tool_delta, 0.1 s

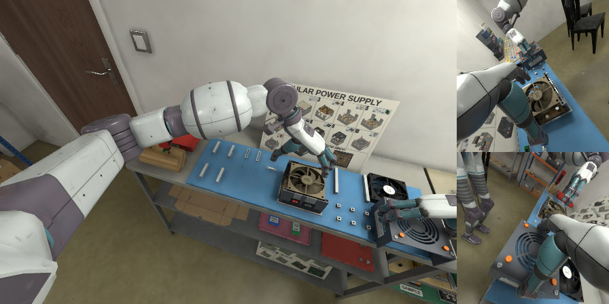R 553 592 228, -4 100 -4, -95 -3 32, 119, tips 22 -25 145, 30 141 146, 6 140 148. L 231 513 399, -1 100 0, -94 -1 35, 119, tips 22 24 146, 30 -140 148, 6 -140 149. Base. Head 14 48. Camera 1517, 0 75 67, 100 0 0

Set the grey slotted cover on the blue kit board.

R500500502500500500500t499519506i499480506m500490502 L503470508501499500500t500500500i500500500m500500500 B500500500
